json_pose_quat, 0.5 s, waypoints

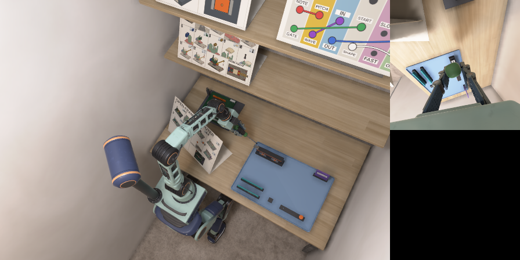R 456 -148 234, 13 -34 -93, 99 0 14, 32. Base. Camera -117 -563 1800, 26 37 -89, 52 -83 -19
{"arm": {"position": [0.456, -0.148, 0.234], "rotation": [0.171, 0.705, 0.685, -0.073], "gripper": 0.032}, "base": [0.000, 0.000, 0.000]}

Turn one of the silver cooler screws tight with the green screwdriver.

{"arm": {"position": [0.496, 0.050, 0.269], "rotation": [0.033, 0.710, 0.694, 0.116], "gripper": 0.024}}
